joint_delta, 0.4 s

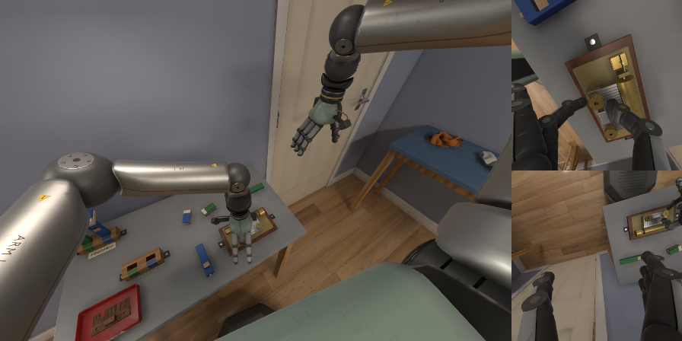R joints -28 136 30 103 -73 36 42, 504 -378 350, 0 0 -100, 0 100 0, 126, tips 0 -75 145, 23 74 147, 0 74 147, -23 74 147. L joints 90 -3 -109 94 -71 -2 -10, 418 -77 63, -1 0 -100, 96 -28 -1, 29, tips 0 24 145, 23 -101 131, 0 -23 146, -23 -103 129. Torso joints 786. Base. Camera 134 -28 694, 66 -24 -72, -34 -94 0

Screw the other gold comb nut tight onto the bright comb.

R500501500499500501500500 L499499496498507500999500t500500500i500498499m500500501r500500500 B500500500
